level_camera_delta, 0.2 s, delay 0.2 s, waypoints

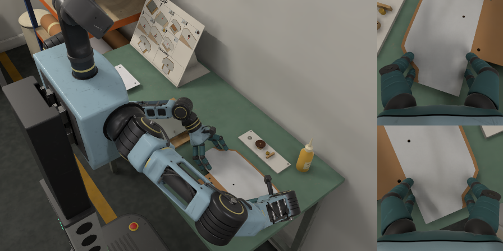R 241 1130 699, -12 85 51, 97 0 23, 99, tips 19 -57 131, 19 58 131, -19 59 131, -19 -60 131. L 88 1130 903, 52 77 -38, -59 0 -81, 95, tips 19 55 131, 19 -56 131, -19 -57 130, -19 57 130. Base. Camera 2004, 0 73 69, 100 0 0

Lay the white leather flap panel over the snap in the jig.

R484454524500501500499t500500500i500499500m500492501r500511502 L484454524502500499501t500501500i500500501m500506502r500495502 B501500500
